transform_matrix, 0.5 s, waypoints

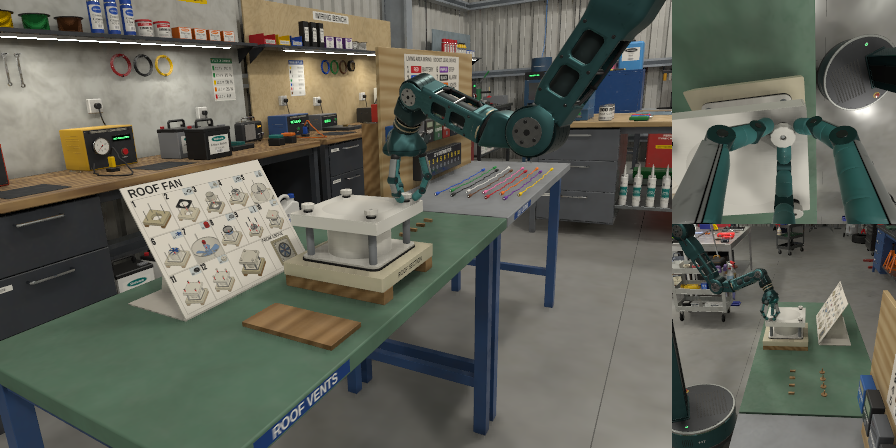R 484 -279 989, 0 0 -100, -53 85 0, 27, tips 0 -23 153, 19 11 153, -19 11 153. Base. Camera 383 878 1233, 22 -94 -26, -97 -21 -6
matrix: -0.847 -0.532 0.001 0.484 -0.532 0.847 0.004 -0.279 -0.003 0.003 -1.000 0.989; gripper: 0.027; thumb: 0.000 -0.023 0.153; index: 0.019 0.011 0.153; middle: -0.019 0.011 0.153
base: 0.000 0.000 0.000

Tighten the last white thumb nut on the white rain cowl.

matrix: -0.866 0.500 0.000 0.484 0.500 0.866 0.000 -0.280 0.000 -0.001 -1.000 0.988; gripper: 0.008; thumb: 0.000 0.005 0.137; index: -0.014 -0.008 0.129; middle: 0.016 -0.009 0.128
